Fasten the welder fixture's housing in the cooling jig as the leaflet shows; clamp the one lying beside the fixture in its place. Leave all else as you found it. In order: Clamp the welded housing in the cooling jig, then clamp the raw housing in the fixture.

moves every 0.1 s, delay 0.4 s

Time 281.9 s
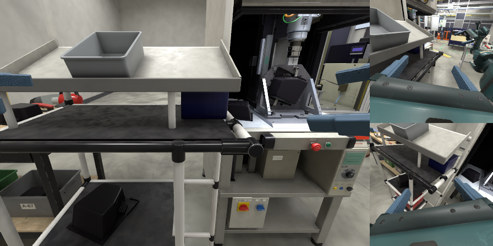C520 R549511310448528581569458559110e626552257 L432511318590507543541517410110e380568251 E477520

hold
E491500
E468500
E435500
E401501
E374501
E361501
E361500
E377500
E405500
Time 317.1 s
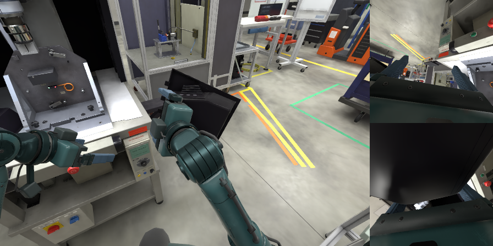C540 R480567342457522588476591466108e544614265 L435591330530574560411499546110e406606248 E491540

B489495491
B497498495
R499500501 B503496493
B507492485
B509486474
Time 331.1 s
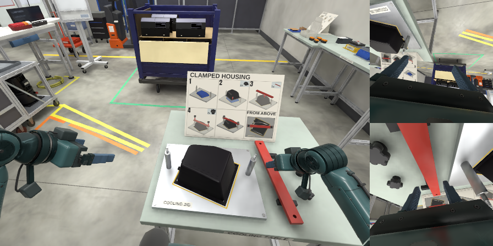C540 R582627342502585553400501501058e598604244 L435592330530574560411500546110e405606248 E491540

R499523500
R499521500500501500500
R499514500
R500505500500500500466
hold
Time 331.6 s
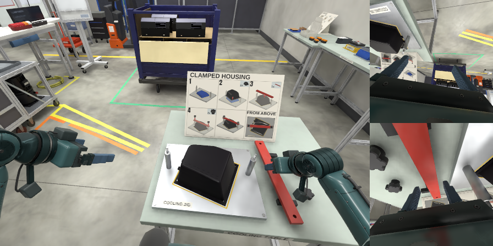C540 R582632343502585553400501501058e597605243 L435592330530574560411500546110e405606248 E491540

hold
hold
hold
hold
R500496500
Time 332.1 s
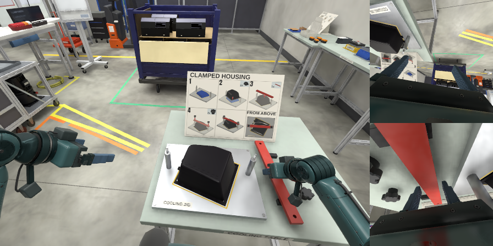C540 R582637342502585553400501502044e596606242 L435592330530574560411500546110e405606248 E491540

R501479500
R501459501
R500448501501500500500
R498446500501499500500
R490449500501493500500
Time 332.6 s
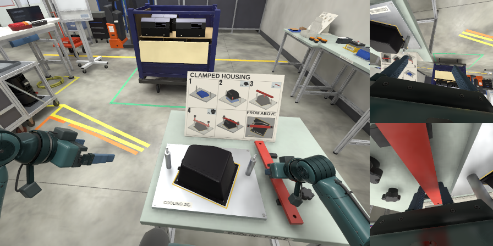C540 R582636342502585552400501502036e596606242 L435592330530574560411500546110e404606248 E491540

R480455501500486500500
R467466502500478500500
R458478503501473501500
R453488502501470501500e497496522
R453493502500469501500
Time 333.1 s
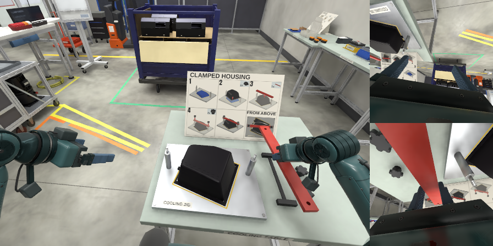C540 R579610342498585553400501495036e603600254 L435592330530574560411500546110e404606248 E491540

R453498502500469501500
R453501502500470501500
R453502501501470501500
R454502500501469501500
R454503500500469500500e479500528
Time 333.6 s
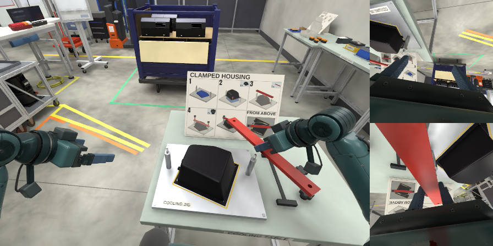C540 R557602344472585544415500447036e602597266 L435592330530574560411500546110e405606248 E491540

R455503501500470500500
R455503501500470501500
R459503500500472501500
R474501500501483501500
R491499500501494500500
